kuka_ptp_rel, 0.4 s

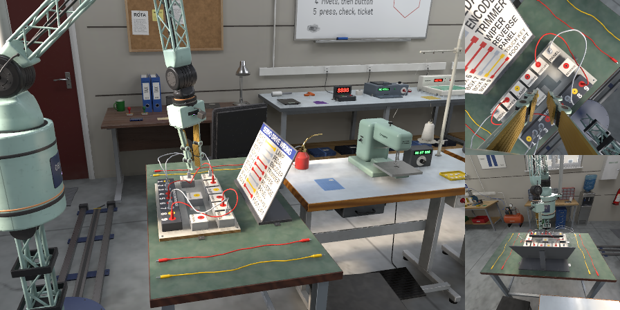R joints 5 43 129 -125 -2 -3, 647 -38 1019, 11 3 -99, -82 -56 -10, 27. Torso joints 346. Base. Camera 489 -1459 1556, 20 92 -34, 98 -21 0

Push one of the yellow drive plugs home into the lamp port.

PTP_REL {A1 -10.57, A2 1.59, A3 -2.59, A4 -4.38, A5 9.90, A6 2.55}
